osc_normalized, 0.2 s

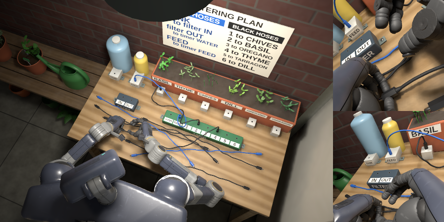R 423 38 964, 17 84 -52, 98 -21 -2, 28, tips 15 25 124, 24 68 125, 6 68 125, -10 40 66, -21 39 60. L 443 114 859, -1 -4 -100, -97 26 0, 1, tips 17 -34 106, 19 -57 107, 7 -44 66, -10 -40 58, -22 -41 53. Base. Camera -111 -236 2372, 42 7 -91, 14 -99 -2

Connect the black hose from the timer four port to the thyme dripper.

[0.010, 0.043, -0.008, 0.000, 0.000, 0.000, 0.41, 0.000, 0.000, 0.000, 0.000, 0.000, 0.000, 0.000, 0.000, 0.000, 0.000, 0.000, 0.000, 0.000, 0.000, 0.000, -0.005, -0.008, 0.083, -0.196, 0.049, 0.017, 1.00, 0.000, 0.000, 0.000, 0.001, 0.010, 0.000, 0.000, -0.006, -0.006, 0.000, 0.000, 0.000, -0.002, -0.001, -0.009, 0.000, 0.000, 0.000]
